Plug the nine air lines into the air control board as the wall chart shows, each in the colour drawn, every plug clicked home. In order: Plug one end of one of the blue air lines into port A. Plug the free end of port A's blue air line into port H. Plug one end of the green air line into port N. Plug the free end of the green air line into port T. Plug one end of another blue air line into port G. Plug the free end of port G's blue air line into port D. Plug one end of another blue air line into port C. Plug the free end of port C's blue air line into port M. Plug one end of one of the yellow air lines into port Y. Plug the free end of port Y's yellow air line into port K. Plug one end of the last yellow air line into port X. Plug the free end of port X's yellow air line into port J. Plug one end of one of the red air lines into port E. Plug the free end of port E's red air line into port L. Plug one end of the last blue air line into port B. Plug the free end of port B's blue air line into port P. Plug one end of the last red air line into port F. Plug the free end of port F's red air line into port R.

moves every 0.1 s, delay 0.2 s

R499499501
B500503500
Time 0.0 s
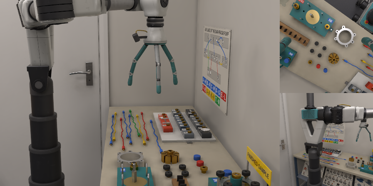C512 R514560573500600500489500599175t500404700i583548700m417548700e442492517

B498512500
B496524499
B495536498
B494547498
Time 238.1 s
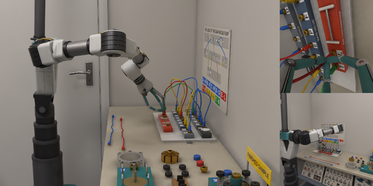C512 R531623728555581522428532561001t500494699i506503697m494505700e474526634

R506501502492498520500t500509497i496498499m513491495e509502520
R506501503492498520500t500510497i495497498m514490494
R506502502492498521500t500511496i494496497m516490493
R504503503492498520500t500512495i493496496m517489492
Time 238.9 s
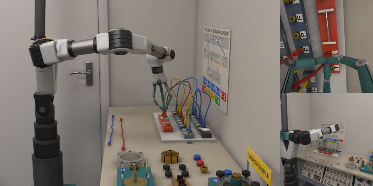C512 R533622729516598508416509554000t500495699i503503696m494505700e480528648

R498504499t500517493i488492494m524485488
Rt500518493i487492494m525484488
R498506499t500519492i486491493m526483487
R498509499t500520492i485490493m528483486
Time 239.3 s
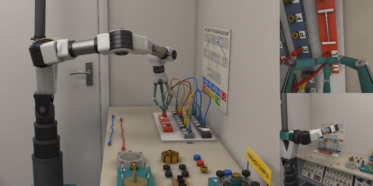C512 R533622729515599508416509554000t500495699i503502696m494505700e480528648

R497512499t500521491i484490492m529482485
R497514499t500522490i484489491m530481484
R497515498t500523490i483488490m531481483
R498514499t500524489i481488489m532480482
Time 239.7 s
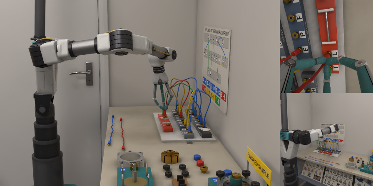C512 R533623729516598508416509554000t500495699i501502696m494505700e480528648

R498511498t500525489i480487489m534479481
R498508498t500526488i479486488m535478480
R498504499t500527487i478486487m536478479
R498501499t500528487i477485486m537477478
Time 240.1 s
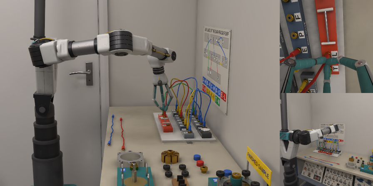C512 R533624729516598508416509554000t500495698i501502695m494505699e480529648

R498498499t500529486i476484485m538476477
R498497499t500530486i475484485m540476476
Rt500529486i476484485m538476477
Rt500528487i477485486m537477478
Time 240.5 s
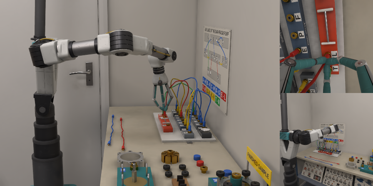C512 R533623729515599508416508554000t500495698i501502695m495505699e480528648

Rt500529486i475484485m538476477
Rt500527487i478486487m536478479
Rt500519493i488491494m526483487
Rt500517493i490492495m524485488
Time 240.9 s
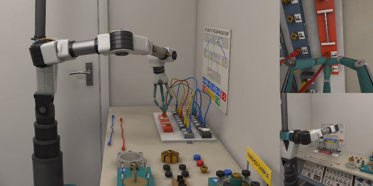C512 R533623728514599507416508554000t500495699i501502695m495505700e480528648

Rt500517493i490493495m523485488
Rt500510496i495496498m516489492
R499500500t500498499i506501502m502497497
Rt500489501i513505504m492503500
R498499500t500488501i512506503m490504500
R493496498t500490502m491504501
R485491495t500497500m496502500
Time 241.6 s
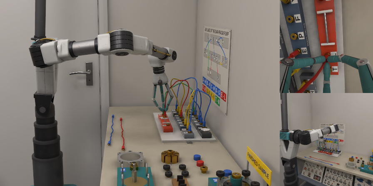C512 R532623728514599507416508554016t500485699i512507699m488507699e480528648

R475487492t500501500m500501500
R466483490m501500500
R457479491501496500500
R451476493502490501500e484484471
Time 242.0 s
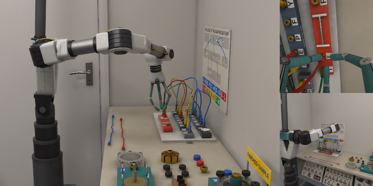C512 R526620726515599507416509554022t500483700i515509699m485509700e478525643

R454477495503480500500
R460480497505471499500
R466488501506465498500
R468495505506463497500
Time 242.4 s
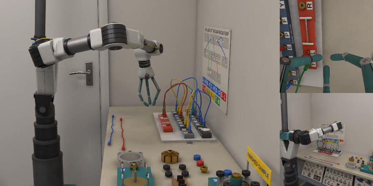C512 R511613724514598513407508537022t500483700i515509699m485509700e472521633

R467501509507462496500
R467504512507462494500
R466506513508463493500
R466508513509463491500e490520480
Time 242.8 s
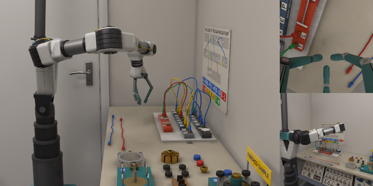C512 R500612727509596526401511495022t500483700i515509699m485509700e469526624

R466509513509464490500e490518482
R466509514509464489500
R466509514510465488500
R466510514510465487500
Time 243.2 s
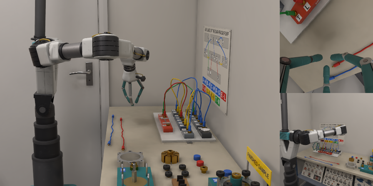C512 R488615732506592539414524456022t500483700i515509699m485509700e466532619

R467512513510466485500
R468513513510466484500
R468515513511467483500
R469516513511467483500e490525488
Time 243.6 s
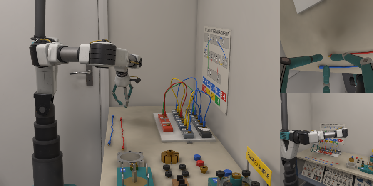C512 R477619737503586551443543430022t500483700i515509699m485509700e463539614

R471518512511469482500e490524488
R474519511511472482500e490523490
R477518510510476484500
R481515508508481486500
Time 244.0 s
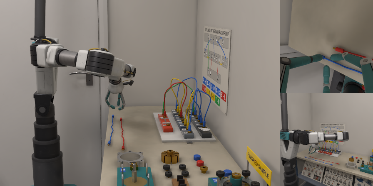C512 R467624742499579562482560422022t500483700i515509699m485509700e461547611

R487509505505488491500
R493504503
hold
hold
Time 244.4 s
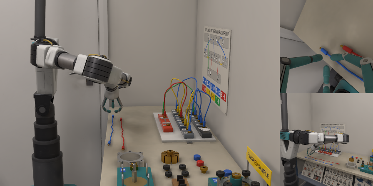C512 R463628744497574567503567426022t500483700i515509699m485509700e459552610

hold
R498508511503499500500
R498517520506499500500
R498525526508499500500
R499528525508499500500
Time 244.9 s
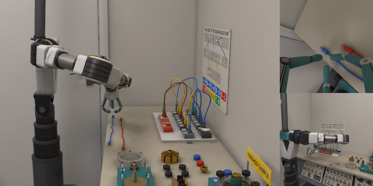C512 R462629745497573568503568427022t500483700i515509699m485509700e460554611

R498526519
R498522511
R498514506
hold
